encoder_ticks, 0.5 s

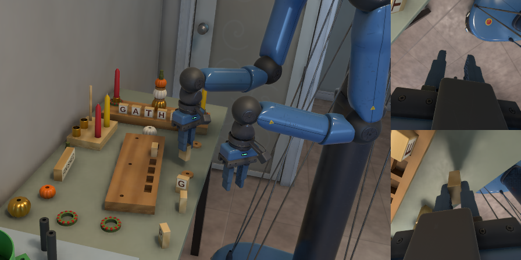R joints -27 3 96 1 -99 82, 411 -47 84, -1 1 -100, -82 -57 0, 19. L joints -5 -19 120 0 -101 -67, 319 194 102, 1 0 -100, -95 -31 -1, 33. Torso joints 792. Base. Camera 685 1208 803, -21 -86 -46, -98 18 11
1745,2077,3142,2055,920,2980,19,1992,1836,3410,2050,902,1289,33,792,0,0,2048

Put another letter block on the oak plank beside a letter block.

1766,2210,3017,2060,920,3383,13,1992,1836,3410,2050,902,1289,33,792,0,0,2048
